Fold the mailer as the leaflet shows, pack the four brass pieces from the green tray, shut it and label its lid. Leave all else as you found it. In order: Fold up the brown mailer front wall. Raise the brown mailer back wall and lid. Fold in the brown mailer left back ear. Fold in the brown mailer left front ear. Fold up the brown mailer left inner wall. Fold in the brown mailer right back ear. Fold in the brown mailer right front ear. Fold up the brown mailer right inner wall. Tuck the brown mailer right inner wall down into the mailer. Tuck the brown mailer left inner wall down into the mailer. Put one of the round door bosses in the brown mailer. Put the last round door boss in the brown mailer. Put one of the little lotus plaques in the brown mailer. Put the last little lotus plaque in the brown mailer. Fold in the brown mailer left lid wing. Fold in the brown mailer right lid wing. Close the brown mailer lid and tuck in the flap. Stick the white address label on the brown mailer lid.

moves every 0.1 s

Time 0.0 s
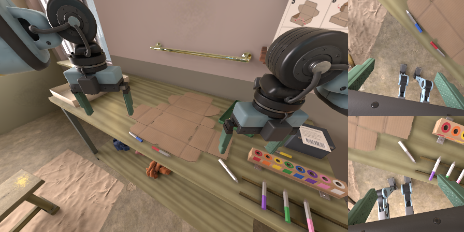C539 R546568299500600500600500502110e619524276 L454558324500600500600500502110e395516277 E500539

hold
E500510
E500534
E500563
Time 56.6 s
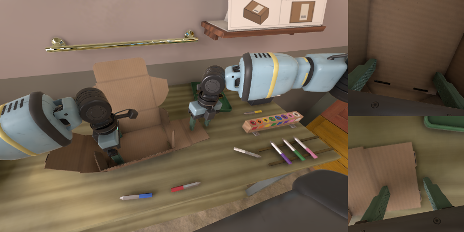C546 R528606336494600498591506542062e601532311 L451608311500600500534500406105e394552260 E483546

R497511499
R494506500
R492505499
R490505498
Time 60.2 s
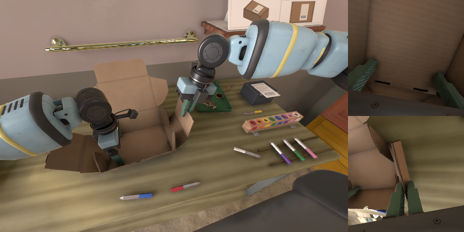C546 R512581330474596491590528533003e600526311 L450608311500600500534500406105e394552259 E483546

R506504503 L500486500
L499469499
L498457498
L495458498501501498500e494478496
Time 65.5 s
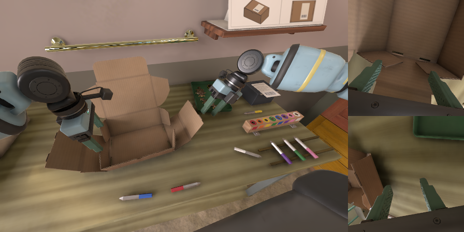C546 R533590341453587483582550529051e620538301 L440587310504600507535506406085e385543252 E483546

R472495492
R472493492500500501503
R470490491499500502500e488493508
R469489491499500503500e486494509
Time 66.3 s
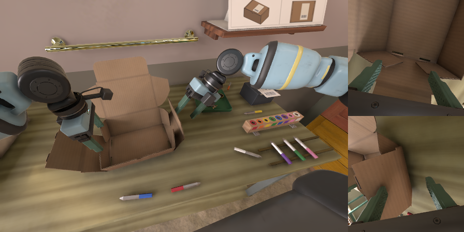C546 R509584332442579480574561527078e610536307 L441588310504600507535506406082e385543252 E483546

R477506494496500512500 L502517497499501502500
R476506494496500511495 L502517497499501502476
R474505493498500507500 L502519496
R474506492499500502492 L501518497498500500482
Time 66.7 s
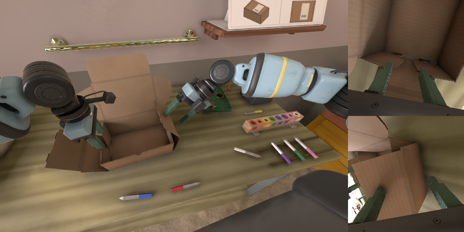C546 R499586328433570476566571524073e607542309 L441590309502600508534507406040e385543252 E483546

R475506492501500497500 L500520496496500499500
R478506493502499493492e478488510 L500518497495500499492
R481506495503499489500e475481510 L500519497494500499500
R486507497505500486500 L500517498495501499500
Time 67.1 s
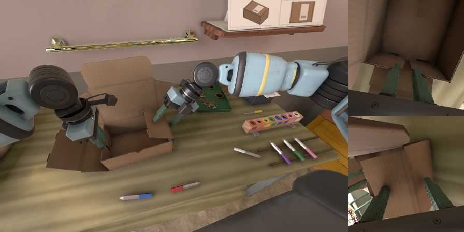C546 R490589325441578479573562527064e597538314 L442592308503600504534503406023e386545252 E483546

R491507498506500484500 L500516498496501499500
R494505499505500483496
R496505501505500484500
R498506502505500485500
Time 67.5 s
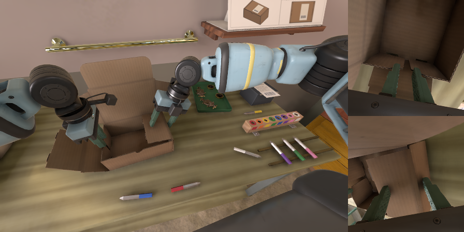C546 R489591325461591486586541531060e586530316 L442592308504600503534502406023e386545253 E483546

R499506502505501486500
R499506501504501487495e477485501
R499506501504500488500e477485500
R500508502507500487500
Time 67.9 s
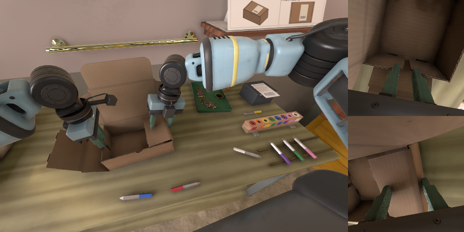C546 R489593325479598494592522533055e576524316 L442592308504600503534502406023e386545253 E483546

R500511503512501487500
R501513505516501490496
R504513506518501494500
R506515507519501498487
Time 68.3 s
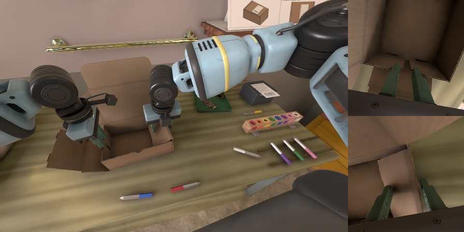C546 R490598327491598518594502534044e568518315 L442592308504600503534502406023e386545253 E483546

R506515508519501502500
R506514507516500504484e501495498
R506512506511500504500
R505512505507500502491
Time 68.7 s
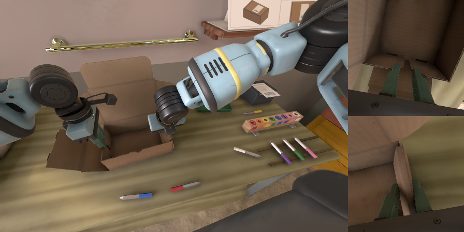C546 R492601328484591538594502534024e568515315 L442591309504600503534502406023e386545253 E483546

R505516505
R505521505502501498490
R504526505
R504528505500501496490
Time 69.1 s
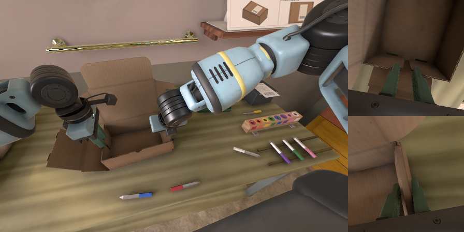C546 R492601329481589541594504534021e570516316 L442592309504600504534502406023e386545254 E483546

R504529505499501495490
R504530505499501495490
R504531505
R499503504499500500504 L499503504499500500500
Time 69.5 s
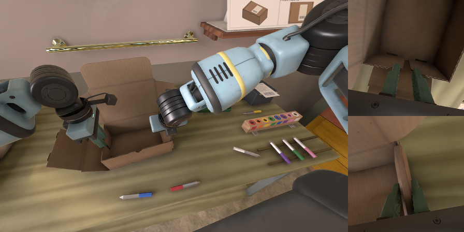C546 R492601329481589541594504534020e570516316 L442591309504600503534502406024e386545253 E483546

hold
hold
hold
hold
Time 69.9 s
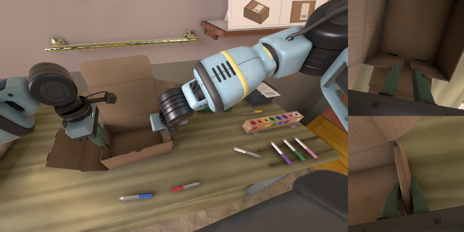C546 R492600329480590540594506534019e572517315 L442591309504600503534502406024e386544253 E483546

R498503500501500498510 L499507500
R497503499 L499509500
R496502501500500496500 L499511499
R497505502499500494500 L499513499
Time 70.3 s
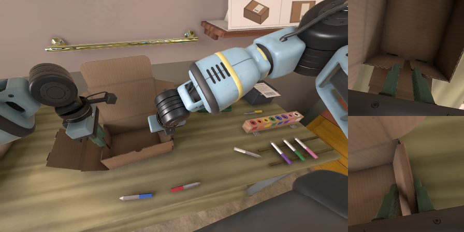C546 R491601329484590540594502534029e569517315 L442591309504600504534502406024e386545253 E483546

R498508503500500493500e484499500
R499511502501500494497e484501500 L499512499499500500497
R500509502501500496509e490501500 L499513499
R500507501500500499492
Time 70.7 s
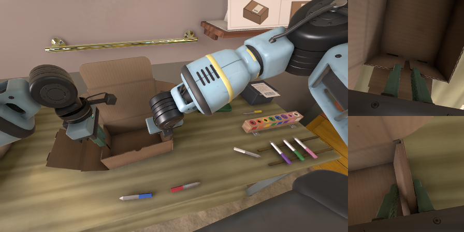C546 R491604329489590541594496534029e564517315 L442592309504600504534503406020e386545252 E483546

R502506502500500500500
R504504502499500502490
R503504502499501499490
R503504502499500498490
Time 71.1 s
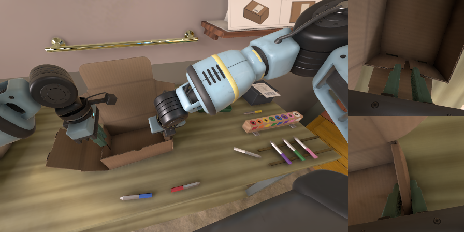C546 R492603330485590540594500534015e567517315 L442592309504600505534503406020e386545253 E483546

R501504501500500498500
R500504501500500498497
R500504500500500498500
hold
R499504500
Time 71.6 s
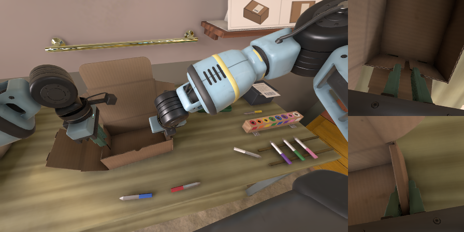C546 R492603330486590540594499534011e568517315 L442592309504600504534503406020e386545252 E483546

hold
R499501501500500500500
hold
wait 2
R499501501
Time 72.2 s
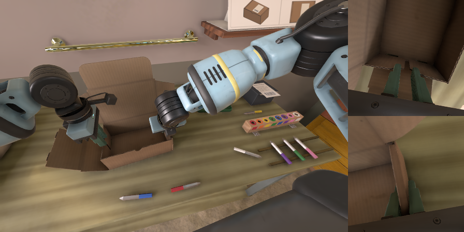C546 R493603330486590540594500534011e568517315 L442592309505600504534503406020e386545252 E483546

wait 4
R499501501500500500503
hold
R499504501500500499500
R500508502500500498500
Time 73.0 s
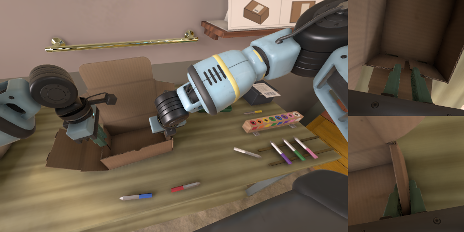C546 R492604330486590540594499534014e568517315 L442592309505600504534503406020e386545252 E483546

R500510502
R500511502500501499493
R500511502
R500511502500500499500
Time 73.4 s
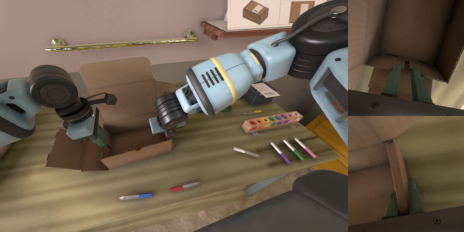C546 R492605330486591540594499534009e567519316 L442592309504600505534503406020e386545253 E483546

R499512502
R499512502500500499507
R499514502
R500516502
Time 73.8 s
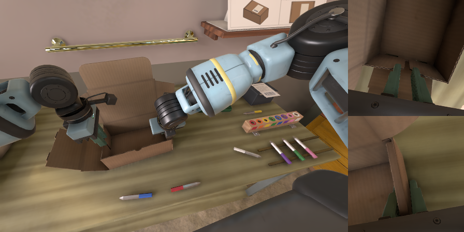C546 R492606330487591539594499534016e567519316 L442592309504600505534503406020e386545253 E483546

R500517502
R500519503
R500519503
hold
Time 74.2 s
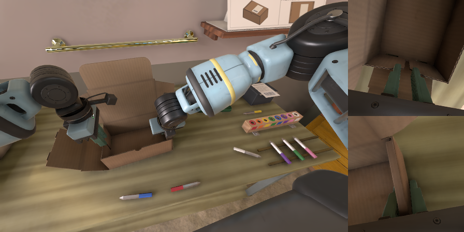C546 R492607330487592538594499534016e567520316 L442592310504600505534503406020e386545253 E483546

hold
R500513504 L498498499498499500500
R500509504 L497484499497496500508
R499508504 L494471498498490501500
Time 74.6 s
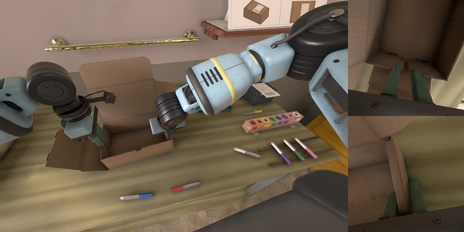C546 R493606329487592537594499534016e568519316 L442589309504600503536501407027e386544253 E483546

L489466497498482501517
L482469495497472499500
L476474493496465497504e488486485
L471481491496459493500e482491477
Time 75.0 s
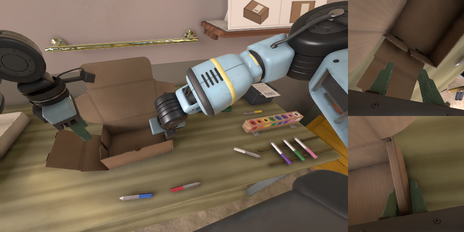C546 R492606330487591539594499534016e568519316 L435575306505600501569498427046e383538249 E483546

Re494502500 L468488490496457490500e478499469
L465496490496457487500e475506463
L463502490497458485490e475510458
L462508491496461483500e477512455
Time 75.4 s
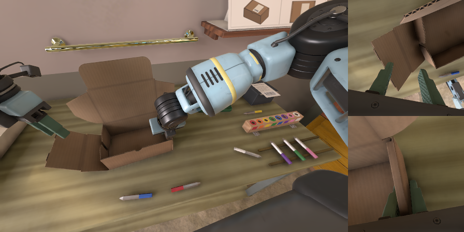C546 R492606330487591539594499535016e567519315 L420572301522598505596479482043e373539234 E483546

L463512493496465483477
L469519496497472484500
L476526497497479485489
L487532500498487488500
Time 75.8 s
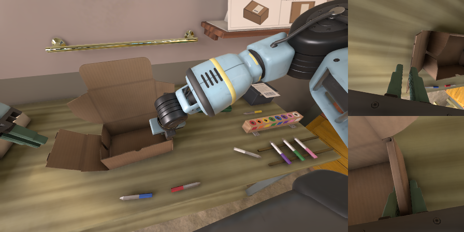C546 R492606330487591539594499535016e567519315 L407580298541590514587457524011e367545218 E483546

L496533502500494492500
L501522502501498496500
hold
hold
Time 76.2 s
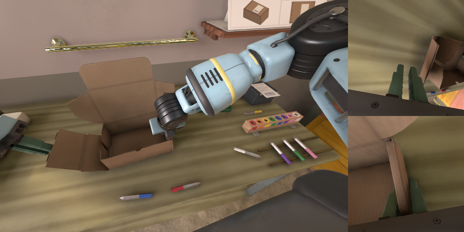C546 R492606330487591539594499535016e567519315 L406589298547587517582450529011e367549214 E483546

hold
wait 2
L499501502
L499502502
hold
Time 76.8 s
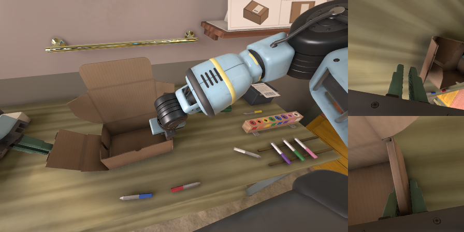C546 R492606330487591539594499535016e567519315 L406589298547587517582450529011e367549214 E483546

hold
hold
L510509505500500499500
L521517509500500498500
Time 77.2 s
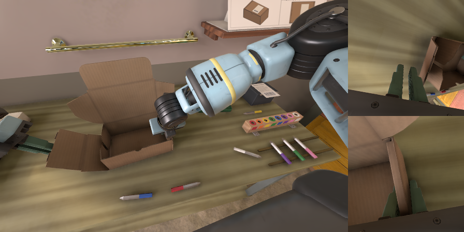C546 R492606330487591539594499535016e567519316 L409591299547586517581450529011e367550215 E483546

L527517510500501496500e503505511
L527511511502500494529
L528500511503500491500
L530491511504500489540
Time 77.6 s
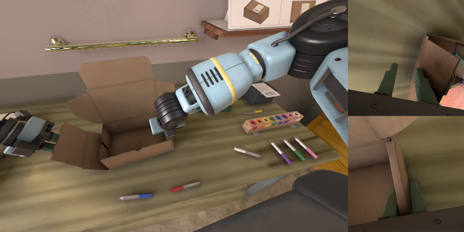C546 R493606330487591539594499535016e567519315 L421593304556581519576441527038e368552220 E483546

L526486510504500489535
L522487508503500490539
L517488507502500492500
L514490506502500494505
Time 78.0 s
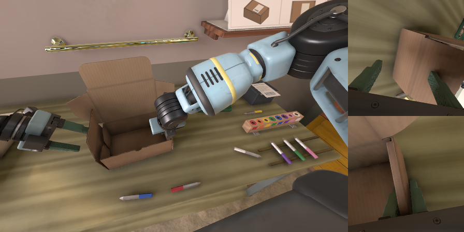C546 R492606330487591539594499535016e567519315 L430587307566572523568430524084e369554222 E483546

L517496507501500496500
L522502508500500498487
L524505509499500502500
L522506509498500506492e508495520
